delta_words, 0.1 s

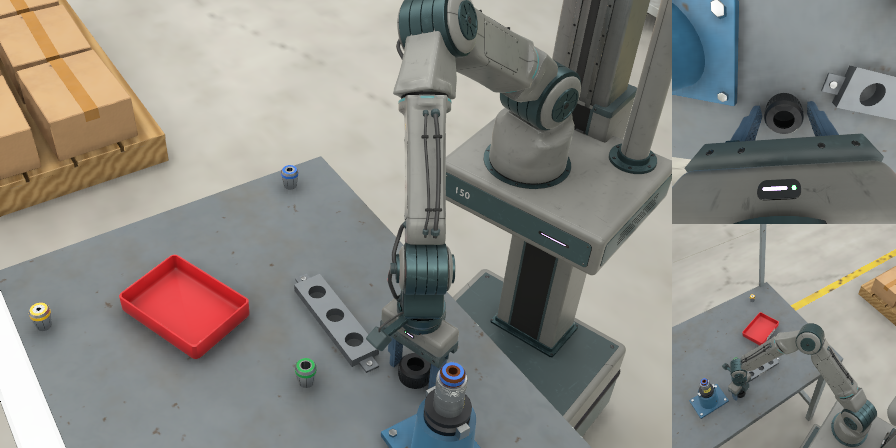R 123 1084 859, 0 100 0, -74 0 67, 66. Base. Camera 1096, 0 67 74, 100 0 0

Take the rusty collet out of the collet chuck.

R up 4 tipaway 0 B500500500
